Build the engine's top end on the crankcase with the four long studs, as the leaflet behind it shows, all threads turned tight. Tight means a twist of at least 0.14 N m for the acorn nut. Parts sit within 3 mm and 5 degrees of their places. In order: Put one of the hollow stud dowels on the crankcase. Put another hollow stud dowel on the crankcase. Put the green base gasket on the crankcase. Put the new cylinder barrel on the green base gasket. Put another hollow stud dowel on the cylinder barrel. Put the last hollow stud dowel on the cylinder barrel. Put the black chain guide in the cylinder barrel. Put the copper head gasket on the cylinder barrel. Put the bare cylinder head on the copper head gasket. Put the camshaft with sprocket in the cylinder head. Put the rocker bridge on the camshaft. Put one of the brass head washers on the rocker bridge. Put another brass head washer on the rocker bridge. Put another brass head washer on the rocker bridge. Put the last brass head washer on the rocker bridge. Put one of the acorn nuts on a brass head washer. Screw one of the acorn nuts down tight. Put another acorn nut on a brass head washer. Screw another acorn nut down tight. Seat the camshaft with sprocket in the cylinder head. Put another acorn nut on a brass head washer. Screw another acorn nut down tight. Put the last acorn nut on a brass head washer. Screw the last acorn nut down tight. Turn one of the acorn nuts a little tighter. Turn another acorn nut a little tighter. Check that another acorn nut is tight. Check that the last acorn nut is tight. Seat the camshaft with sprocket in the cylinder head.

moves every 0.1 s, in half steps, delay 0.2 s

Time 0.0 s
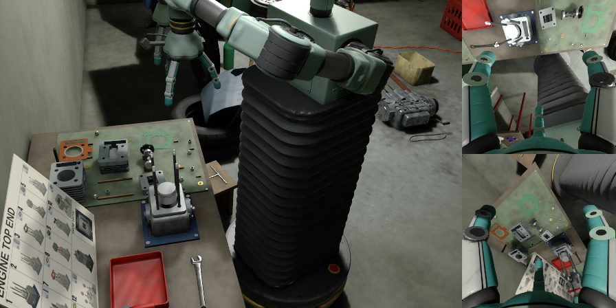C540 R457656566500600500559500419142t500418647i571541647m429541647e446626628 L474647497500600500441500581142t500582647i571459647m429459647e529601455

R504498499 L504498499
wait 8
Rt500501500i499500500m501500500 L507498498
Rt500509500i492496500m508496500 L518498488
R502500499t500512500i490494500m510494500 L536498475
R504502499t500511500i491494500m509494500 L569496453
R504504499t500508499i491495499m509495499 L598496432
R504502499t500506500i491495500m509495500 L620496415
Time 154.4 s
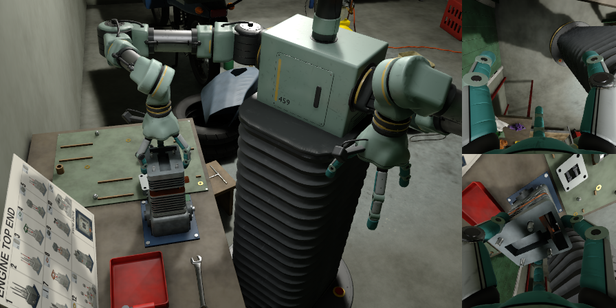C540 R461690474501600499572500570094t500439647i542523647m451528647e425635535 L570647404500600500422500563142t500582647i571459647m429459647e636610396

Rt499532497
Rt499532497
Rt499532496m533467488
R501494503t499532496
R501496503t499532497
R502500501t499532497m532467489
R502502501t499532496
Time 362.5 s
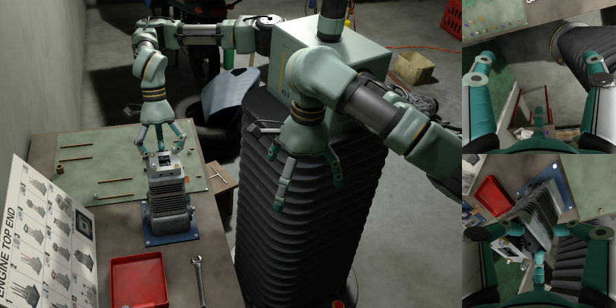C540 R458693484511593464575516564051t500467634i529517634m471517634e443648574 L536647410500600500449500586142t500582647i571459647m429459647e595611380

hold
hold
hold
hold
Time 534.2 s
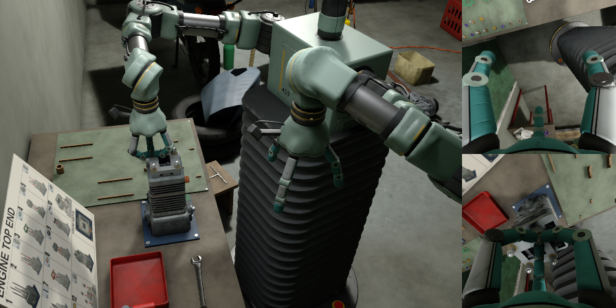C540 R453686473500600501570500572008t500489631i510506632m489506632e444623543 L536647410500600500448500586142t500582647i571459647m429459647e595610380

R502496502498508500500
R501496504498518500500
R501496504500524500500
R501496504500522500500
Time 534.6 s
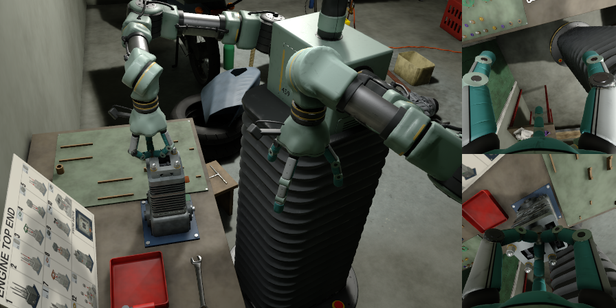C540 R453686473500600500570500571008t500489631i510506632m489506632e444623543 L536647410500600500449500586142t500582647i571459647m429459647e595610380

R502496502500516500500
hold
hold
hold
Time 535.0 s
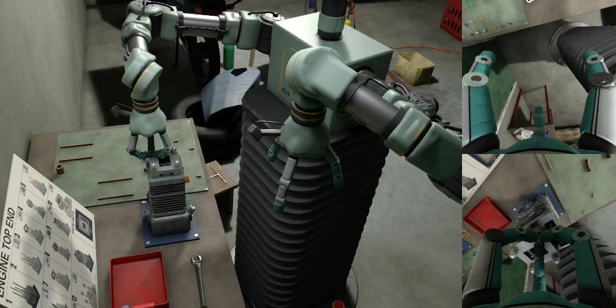C540 R453686473500600500579499562008t500489631i510506632m490507632e444624543 L536647410500600500448500586142t500582647i571459647m429459647e595610380

hold
R501494504t500513490i481489484m518489484
Rt500499500i499500500m501500500
R501492504t500498500i501501500m499501500
R501490504t500497500i502502500m498501500
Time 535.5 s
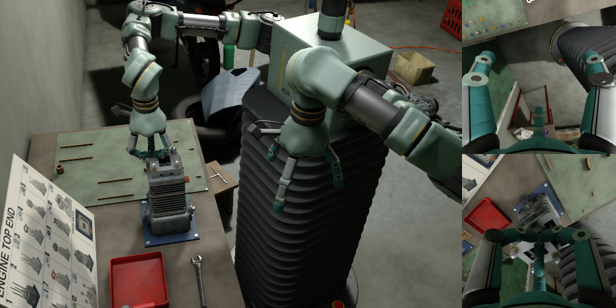C540 R453686473500600500579499561008t500488632i510506632m490507632e444624543 L536647410500600500449500586142t500582647i571459647m429459647e595610380

R501478504t500497499i503502499m497502499
R503462507t500493500i507504500m493504500
R512434521500498500500t500485501i514508500m486508500
R524412543t500484502i515509501m485508501
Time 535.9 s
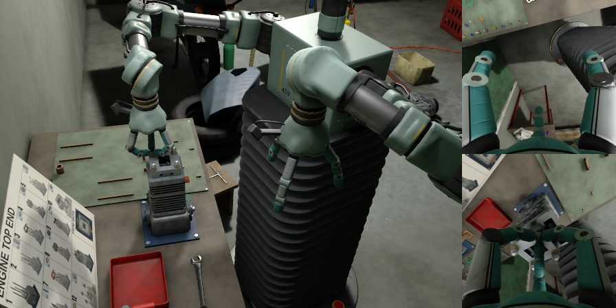C540 R453683473500600500580500561014t500485632i513507632m487508632e444623543 L536647410500600500448500586142t500582647i571459647m429459647e595610380

R545408574m489506501
R560420601t500494501
R569444617500500500500m498501501
R571462619
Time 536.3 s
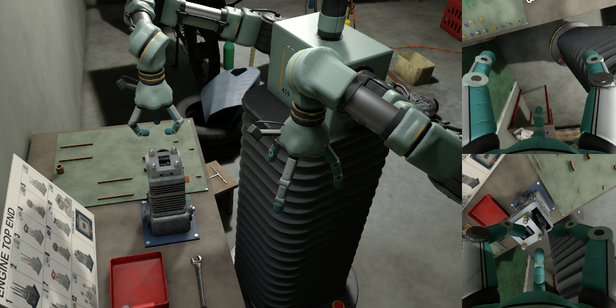C540 R458669482500600500579500561048t500468633i527516633m473516633e445614550 L536647410500600500448500586142t500582647i571459647m429459647e595610380

R563486606
R551506585
R533520553
R517522528
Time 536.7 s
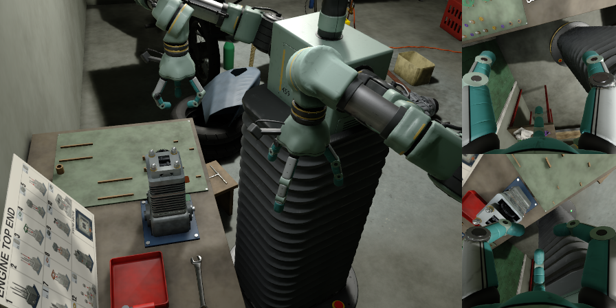C540 R470663502499600499579501561051t500467634i529517633m471517634e446610566 L536646410500600500449500586142t500582647i571459647m429459647e595610380

R506516509
R503510505
hold
R502500502
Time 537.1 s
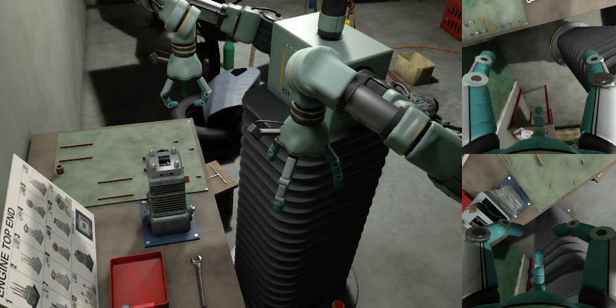C540 R473667507500600500579500561051t500467634i529517633m471517634e446613571 L535647410500600500448500586142t500582647i571459647m429459647e595610380

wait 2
Rt500498502i502501502m498501502
Rt500488509i511506509m489506509
Rt500471514i526515515m474515514
Rt500459511i536521511m464521511
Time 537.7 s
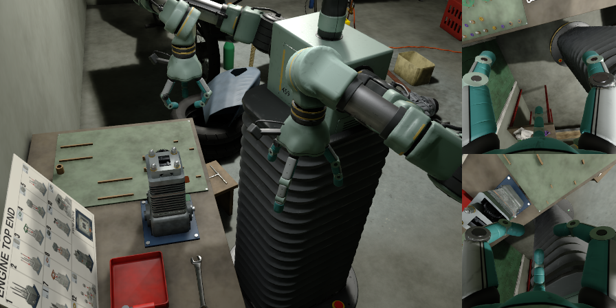C540 R473667507500600500579500561051t500467634i529517634m471517634e446613571 L536647410500600500449500586142t500582647i571459647m429459647e595610380

Ri531518504m468518504
Rt500478499
hold
hold
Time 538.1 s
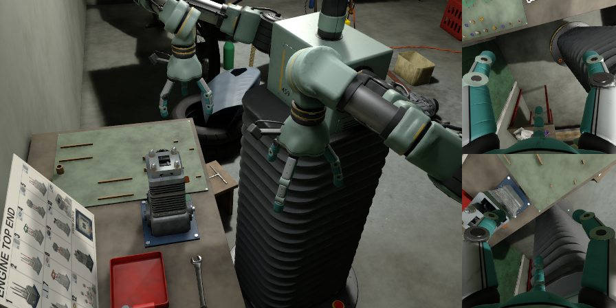C540 R473667507500600500579500561130t500428649i563537648m436537648e446613571 L536647410500600500449500586142t500582647i571459647m429459647e595610380

hold
R498500500498500500500t500512500i493496500m508496500
R495502495494498501500i490494500m511494500
R492506490492498500500t500511499i490494499
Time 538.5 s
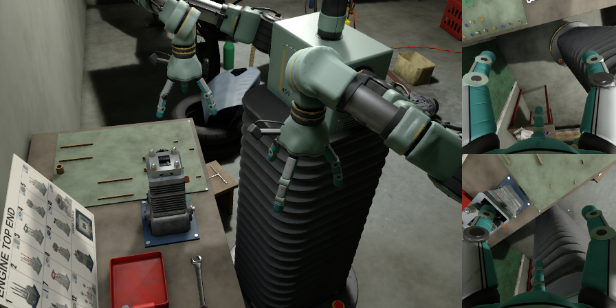C540 R473667507500600500579500561142t500418647i570541647m429541647e446613571 L536647410500600500449500586142t500582647i571459647m429459647e595610380

R490508488490496500500t500507499i491495499m508495499
R488510488490496500500t500506500i490494500m509495500
R488510488489496502500t500505500i489494500m509494500
R488508488489498502500t500505500i489494500m510494500
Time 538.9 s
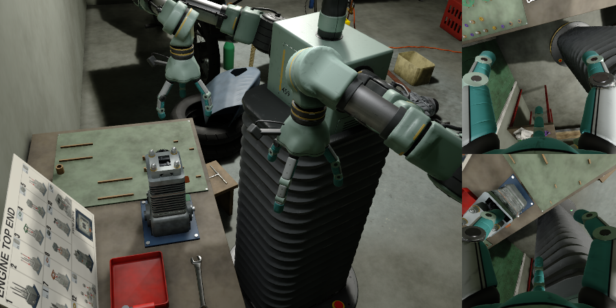C540 R472668505500600496578502562121t500432647i558534646m440535647e445615572 L536647410500600500449500586142t500582647i571459647m429459647e595610380

R488508488490498500500t500506500i490494500m510494500
R488508488490496500500t500507500i489494500m510494500
R488510488490496500500t500508500i490494500m510494500
R488508488489496502500t500509500i490494500m510494500
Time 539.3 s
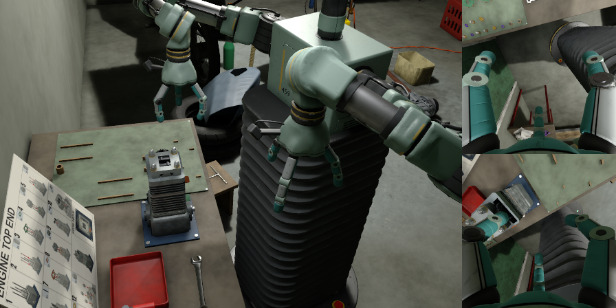C540 R469670502500599490577507564098t500439647i546527646m452528647e445618574 L536647410500600500449500586142t500582647i571459647m429459647e595610380

R488510488489498502500t500509500i491495500m510494500
R488508488489496502500t500509500i496497500m505498500
R488508488489496502500t500511500i497498500m505497500
R488508486490496500500t500512500i498499500
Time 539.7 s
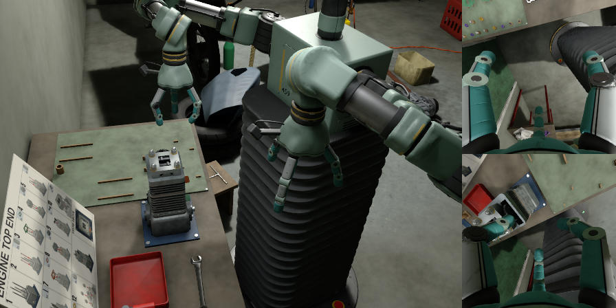C540 R467673499500599483575511565073t500449647i535520647m463521647e445621575 L536647410500600500449500586142t500582647i571459647m429459647e595610380

R488510486490498500500t500505499i492495498m509495498
R488510486491498502500t500518495i475485490m526485490
R488510488491498502500t500506498i494496498m507496498
R490510488492496500500t500500501i507504502m494504502
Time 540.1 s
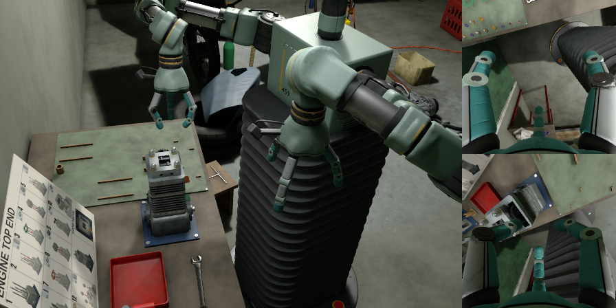C540 R464674496500597477574516566057t500462647i531518646m469518647e444624576 L536647410500600500449500586142t500582647i571459647m429459647e595610380

R490510486492498500500
R490510486494498501500
R493510484494498501500
R493510484496498501500m498501500
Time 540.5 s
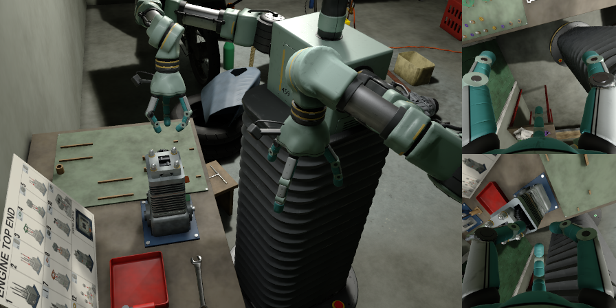C540 R462677493499596472572519566049t500465646i527515646m473516646e444627577 L536647410500600500449500586142t500582647i571459647m429459647e595610380

R495512485496498501500
R495512485
R495512485
R493512484498500502500
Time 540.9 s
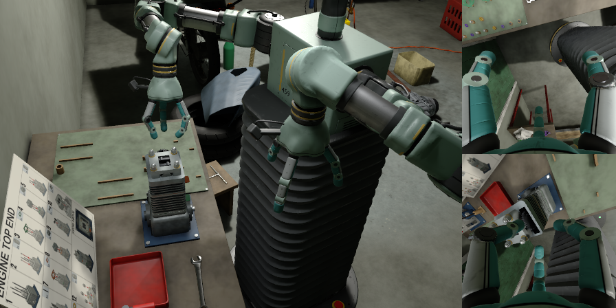C540 R460679490499595470572522566056t500464647i531518646m469518647e443629576 L536647410500600500449500586142t500582647i571459647m429459647e595610380

R495512485
R496510487
R498506491
hold
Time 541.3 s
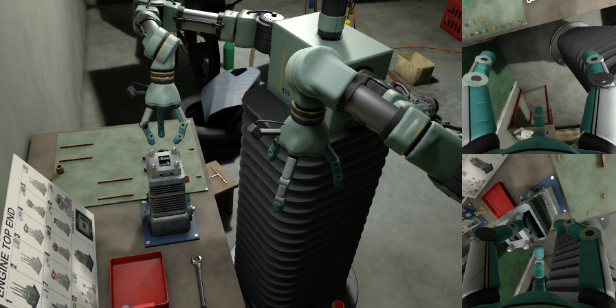C540 R459682487499595468571523566056t500464647i531518646m469518647e443631573 L536647410500600500449500586142t500582647i571459647m429459647e595610380

hold
R502498502
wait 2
R502506500
R500514500500500498500
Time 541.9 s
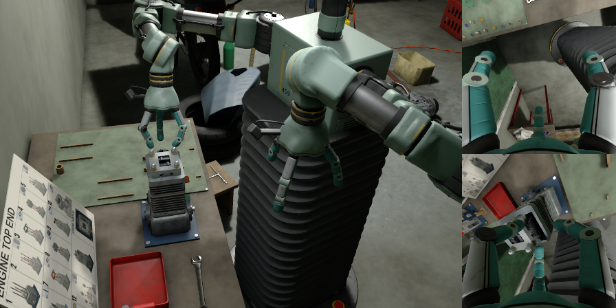C540 R459683485499595468571523566056t500464647i531518646m469518647e443632572 L536647410500600500449500586142t500582647i571459647m429459647e595610380

R500522500
R500524500
R500522498500500498500
R500518498
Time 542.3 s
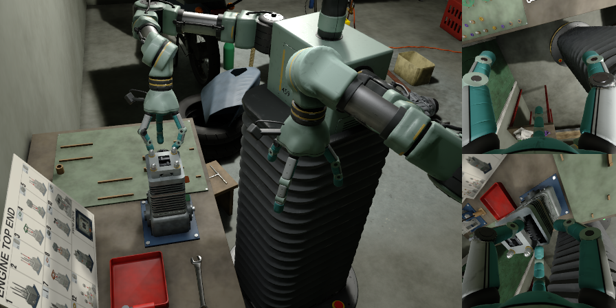C540 R458686485499595469572522566056t500464647i531518646m469518647e443633572 L536647410500600500448500586142t500582647i571459647m429459647e595610380

hold
hold
R502498502
hold
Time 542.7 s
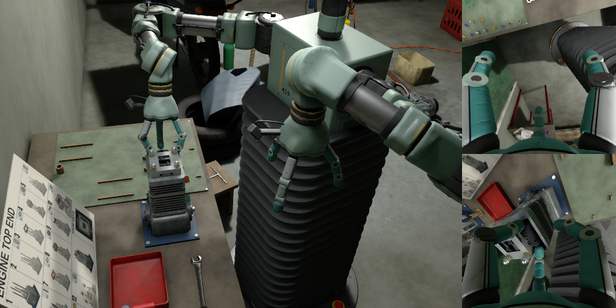C540 R458689485500595469572522566056t500464647i531518646m469518647e442636571 L536647410500600500449500586142t500582647i571459647m429459647e595610380

hold
Rt500505500i496498500m504497500
hold
Rt500505500i496498500m504497500
Rt500505500i496498500m504498500
Rt500501500i499499500m501500500
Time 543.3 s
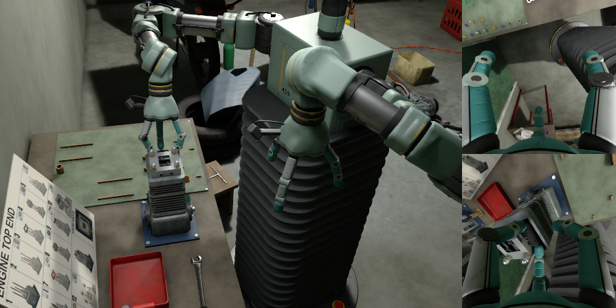C540 R458689485500595469572522566049t500468647i528516646m472516647e442636572 L536647410500600500449500586142t500582647i571459647m429459647e595610380

Rt500505498i494497498m507496498
Rt500510496i489494496m513492495
Rt500514495i485492494m517489493
hold
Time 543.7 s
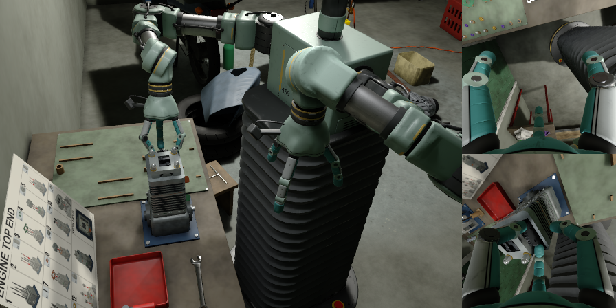C540 R458689484500595469572522566044t500470647i524514646m473516647e442636572 L536647410500600500449500586142t500582647i571459647m429459647e595610380

Rt500510497i497498499m509492496
Rt500506499i505503503m505493498
Rm504493498
Rt500505499i506503503
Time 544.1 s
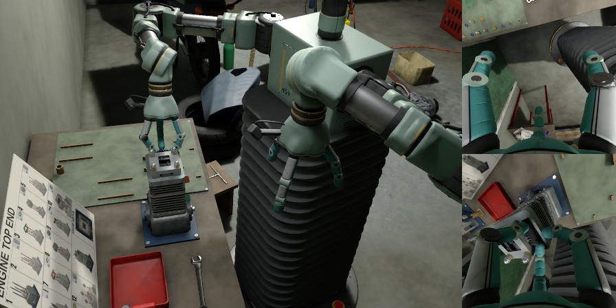C540 R458689484500595468572522566032t500472646i513507641m477516646e442636572 L536647410500600500448500586142t500582647i571459647m429459647e595610380

hold
R502500502500500498500
R500500502501500496500
R500500502501500492500
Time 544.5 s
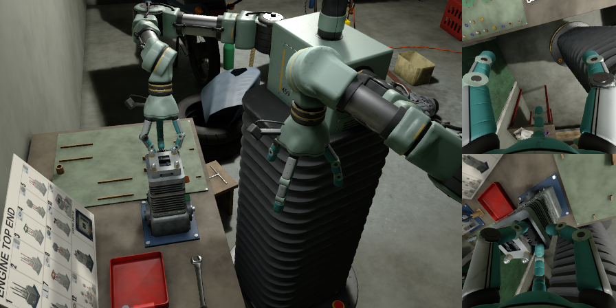C540 R458689484500595468572522566037t500471647i519511645m476515646e442636572 L536647410500600500449500586142t500582647i571459647m429459647e595610380

R500500502503500486500
R498500502503500484500
R498500502503500482500
R500500502505500485500m504494498
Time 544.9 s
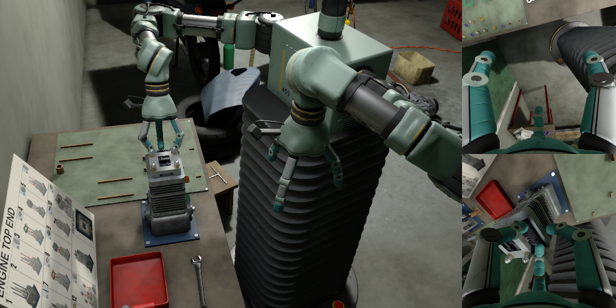C540 R458689484506595469573517566037t500471647i519511645m476515646e442636572 L536647410500600500449500586142t500582647i571459647m429459647e595610380

R500502502504500489500
R502502502503500493500
hold
hold
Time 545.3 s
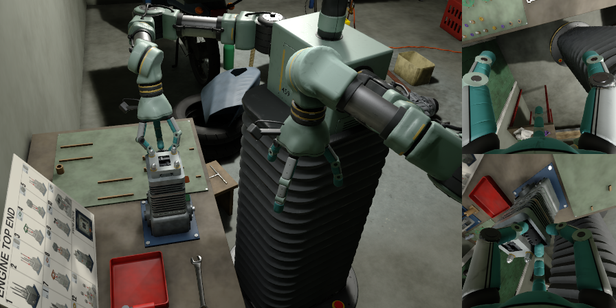C540 R458689484514595471574509567037t500471646i519511645m476515646e442637571 L536647410500600500449500586142t500582647i571459647m429459647e595610380

hold
R502502502501498496500
R502502502501498492500
R500502502502500490500
R500502502502500490500
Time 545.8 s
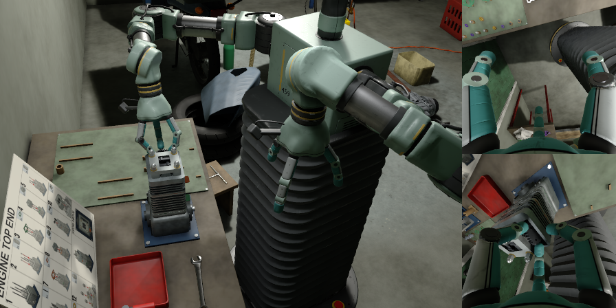C540 R458689484515595472574508567037t500471646i519511645m476515646e442637571 L536647410500600500449500586142t500582647i571459647m429459647e595610380

R502502502501500492500
hold
Rt500506498m503494499
hold
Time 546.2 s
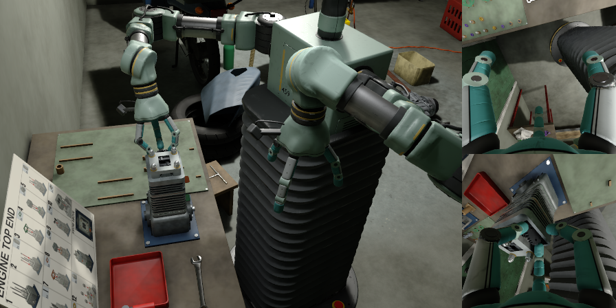C540 R457689484520594472574504567037t500471646i519511645m476514646e442638571 L536647410500600500449500586142t500582647i571459647m429459647e595610380

hold
R502498502500500500500
hold
hold
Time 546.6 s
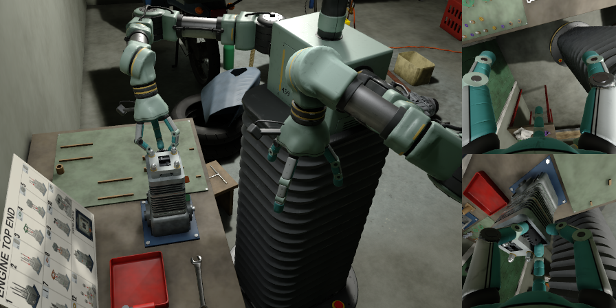C540 R457689484521594472574503567037t500472646i519511645m475515646e442638571 L536647410500600500449500586142t500582647i571459647m429459647e595610380

hold
R502500502t500503499m502496499
R502500502502500502500t500501500m500499500
Rt500499500i501501500m499501500
R502500502t500497500i503501500m498501500
Rt500496500i504502500m497502500
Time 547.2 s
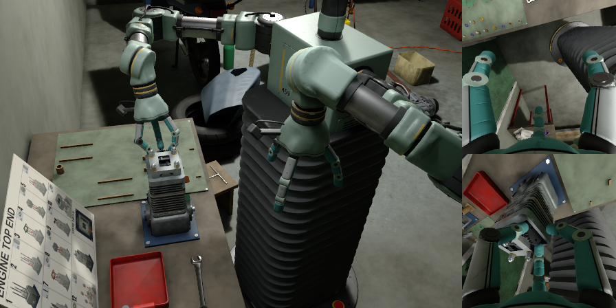C540 R457689484521594473574503567038t500471646i519511645m475515646e442638571 L536647410500600500448500586142t500582647i571459647m429459647e595610380

Rt500494500i508505501m495503500
Rt500495500i508505501m496502500
Ri507504501
Ri505503501
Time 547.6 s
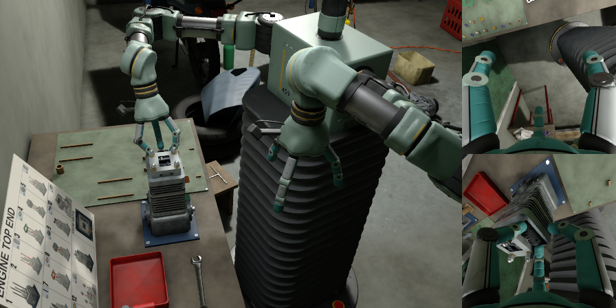C540 R458689484520594473574503567046t500468646i523513645m471517646e442638571 L536647410500600500448500586142t500582647i571459647m429459647e595610380

R500500502500500502500
R504500503499500508500
R505498505497500518500
R509498506494502523500
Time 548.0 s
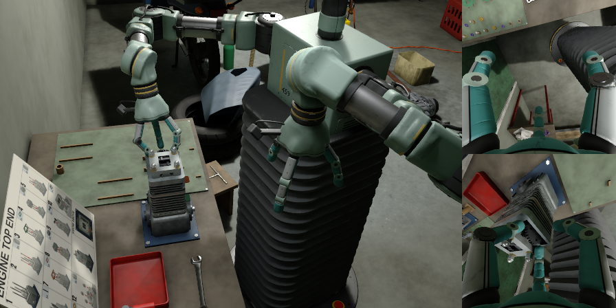C540 R457689484520594473574504567055t500465646i530517646m469518647e442638571 L536647410500600500449500586142t500582647i571459647m429459647e595610380

R509496504493500527500
R510498502493500525500
R506498501496500520500
hold
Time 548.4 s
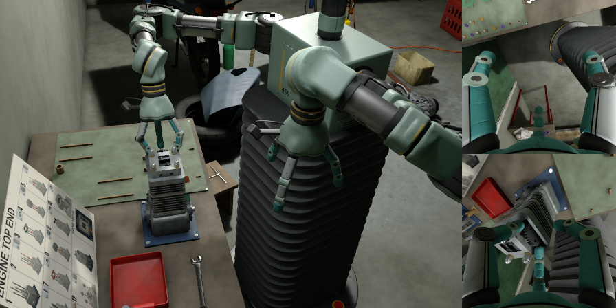C540 R458689485507595470573515567056t500464646i531518646m469518647e442637572 L536647410500600500449500586142t500582647i571459647m429459647e595610380

R502498502499500504500
hold
hold
hold
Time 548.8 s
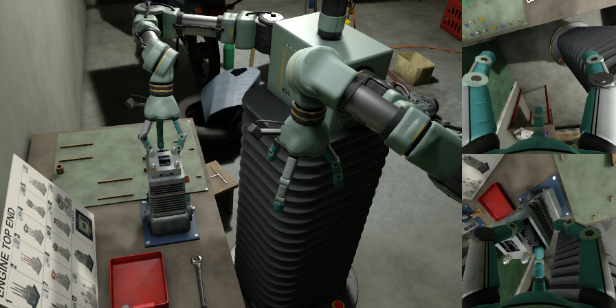C540 R458689485499595468571523566056t500464646i531518646m469518647e442636572 L536647410500600500448500586142t500582647i571459647m429459647e595610380

Rt500504500i496498500m504497500
hold
Rt500504500i496498500
Rt500504500i496498500m504498500
Ri496498500m504498500
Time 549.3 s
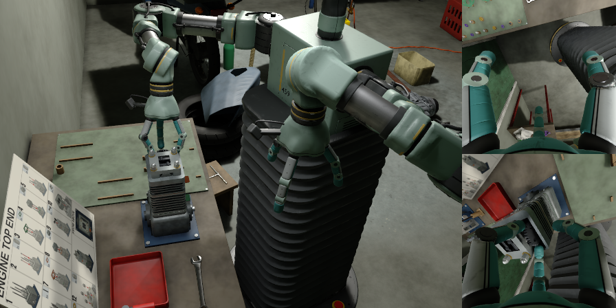C540 R458689485499595468571523566050t500467646i529516646m471516647e442636572 L536647410500600500449500586142t500582647i571459647m429459647e595610380

Rt500501500i497498499m503498499
Rt500506498i492495497m509494496
Rt500511496i487493494m515491493
Rt500513495i487493494m515491493
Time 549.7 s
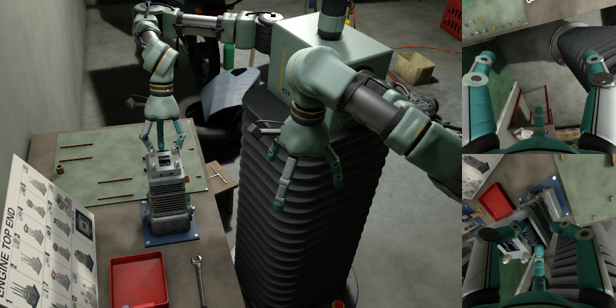C540 R458689485499595468571523566045t500469646i524514646m473516647e442636572 L536647410500600500449500586142t500582647i571459647m429459647e595610380

Rt500510497i495497498m510493497
Rm509492497
Ri502501502
Rm509491496
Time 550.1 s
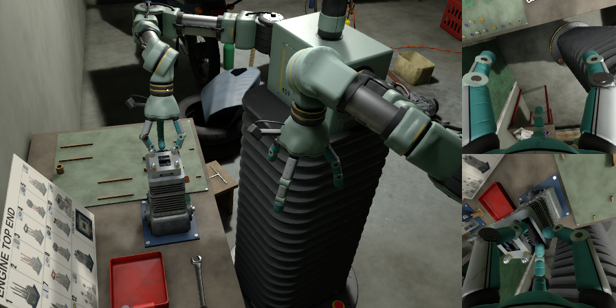C540 R458689484499595468571523566031t500471645i512507641m477515645e442636572 L536647410500600500448500586142t500582647i571459647m429459647e595610380

R501500504500500498500
R501500504501500496500
R501500504501500492500
R501500504504500491500
R501500504505500487500i499500500m508491497
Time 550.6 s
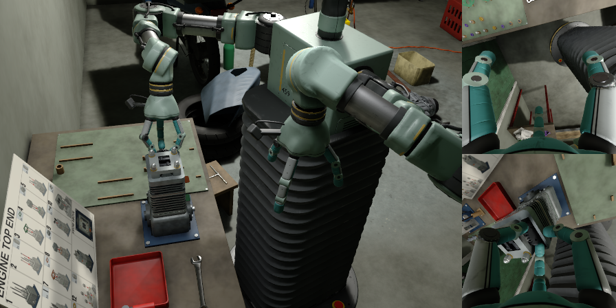C540 R458689484500595468572522566033t500471646i514508642m477515646e442636572 L536647410500600500449500586142t500582647i571459647m429459647e595610380

R501500504505500483500
R499500504503500482500
R500502502503500482500
R500502502503500486500
